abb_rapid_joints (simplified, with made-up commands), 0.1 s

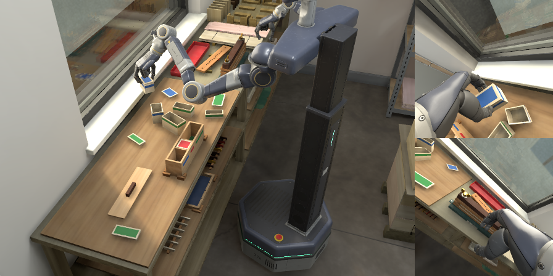R joints 87 71 -70 104 83 -77 -13, 443 -361 1031, 0 0 -100, 91 42 0, 43, tips 15 17 125, 23 76 125, 7 76 125, -10 41 66, -22 39 60. L joints 30 70 -42 69 8 -111 65, 607 372 1065, 0 0 -100, -40 -92 0, 41, tips 16 -19 124, 23 -75 125, 6 -75 125, -10 -43 56, -22 -42 51. Torso joints 601. Base. Camera -696 1473 2117, 50 -58 -64, -77 -64 -2
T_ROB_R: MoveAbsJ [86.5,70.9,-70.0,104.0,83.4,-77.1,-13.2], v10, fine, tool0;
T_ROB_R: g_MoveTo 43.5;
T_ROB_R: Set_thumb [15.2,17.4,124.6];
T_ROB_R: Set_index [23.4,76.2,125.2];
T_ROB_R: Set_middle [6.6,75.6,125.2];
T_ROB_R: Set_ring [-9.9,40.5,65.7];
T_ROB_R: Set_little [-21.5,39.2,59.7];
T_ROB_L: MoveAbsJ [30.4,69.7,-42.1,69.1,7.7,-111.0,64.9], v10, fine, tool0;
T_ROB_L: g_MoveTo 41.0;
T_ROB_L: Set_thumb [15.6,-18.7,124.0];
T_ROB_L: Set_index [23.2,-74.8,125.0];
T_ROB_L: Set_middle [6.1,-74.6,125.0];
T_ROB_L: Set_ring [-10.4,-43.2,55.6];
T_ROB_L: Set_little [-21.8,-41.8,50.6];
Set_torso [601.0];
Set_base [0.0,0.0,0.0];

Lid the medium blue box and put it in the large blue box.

T_ROB_R: g_MoveTo 43.4;
T_ROB_R: Set_thumb [15.3,18.0,124.6];
T_ROB_R: Set_index [23.8,75.8,125.2];
T_ROB_R: Set_middle [6.6,75.1,125.2];
T_ROB_R: Set_ring [-9.9,40.7,65.7];
T_ROB_R: Set_little [-21.2,39.3,59.1];
T_ROB_L: MoveAbsJ [30.6,69.5,-41.9,69.8,8.1,-110.9,64.3], v30, fine, tool0;
T_ROB_L: g_MoveTo 26.1;
T_ROB_L: Set_thumb [17.0,-39.7,119.9];
T_ROB_L: Set_index [22.4,-64.5,123.1];
T_ROB_L: Set_middle [5.9,-64.1,122.2];
T_ROB_L: Set_ring [-10.7,-43.6,55.4];
T_ROB_L: Set_little [-21.4,-41.8,50.5];
Set_base [0.0,0.2,0.0];
